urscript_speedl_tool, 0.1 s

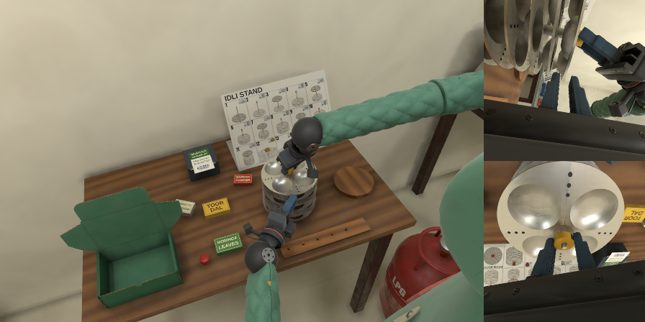R 79 803 758, -20 93 30, -84 0 -55, 29. L 78 829 646, 49 0 87, 0 -100 1, 16. Base. Camera 991, -6 71 71, 100 9 0

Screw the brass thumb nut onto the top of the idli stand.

speedl(in_tool([0.005, 0.001, 0.009, 0.00, 0.00, 0.00]), a=5) # right
rq_move(255) # right
speedl(in_tool([0.000, 0.000, 0.000, 0.00, 0.00, 0.00]), a=5) # left
rq_move(219) # left
set_base([0.000, 0.000, 0.00])
